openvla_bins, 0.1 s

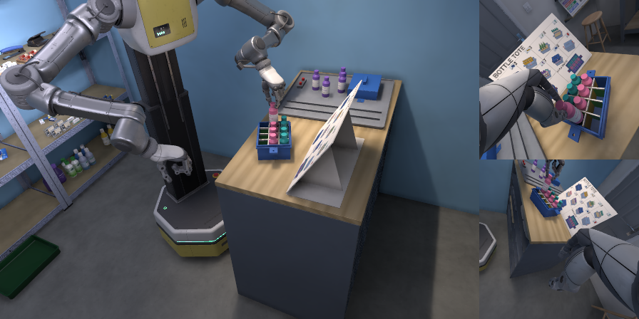R -201 52 1126, 10 78 62, 93 -30 23, 31, tips 13 18 134, 16 83 135, 7 47 80, -11 44 71. L 138 -227 1398, 11 79 61, -63 -42 65, 7, tips 16 -35 134, 17 -67 135, 7 -48 68, -11 -46 60. Base. Camera 1700, -11 -78 -62

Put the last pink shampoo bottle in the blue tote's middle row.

128 128 128 128 128 128 76 128 128 128 128 128 128 128 128 128 128 128 128 129 133 132 128 128 128 0 128 128 128 128 128 128 128 128 128 128 128 128 128 128 128
